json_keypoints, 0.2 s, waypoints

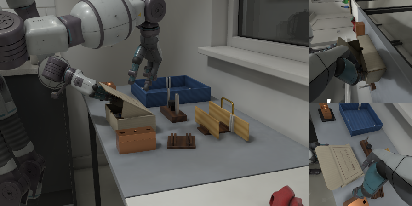R 618 -220 184, -33 -30 -90, 43 79 -42, 49, tips 21 11 154, 21 105 155, 9 55 93. L 489 -67 90, 79 41 -46, -50 86 -8, 0, tips 22 -49 153, 25 -68 154, 9 -56 79. Base. Camera 747 -1377 440, -7 96 -27, 100 6 -3
{"right": {"points": [657.6, -184.3, 291.9, 602.8, -247.3, 199.1, 632.7, -192.6, 169.8], "thumb": [20.9, 10.7, 153.5], "index": [21.2, 105.2, 154.9], "middle": [8.8, 54.8, 93.3]}, "left": {"points": [395.2, -116.6, 145.1, 484.5, -58.7, 88.8, 494.4, -75.9, 90.4], "thumb": [22.3, -48.8, 152.7], "index": [24.7, -67.8, 154.4], "middle": [8.5, -56.2, 78.7]}, "base": [0.0, 0.0, 0.000]}

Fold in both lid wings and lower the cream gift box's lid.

{"right": {"points": [683.0, -137.5, 274.7, 613.6, -200.4, 192.2, 643.4, -149.4, 156.9], "thumb": [21.0, 10.8, 153.5], "index": [21.4, 105.7, 154.8]}, "left": {"points": [395.6, -116.6, 144.8, 484.9, -58.6, 88.3, 495.0, -76.1, 89.9], "thumb": [25.0, -55.9, 150.3], "index": [26.0, -63.1, 152.2]}, "base": [0.0, -0.1, 0.000]}
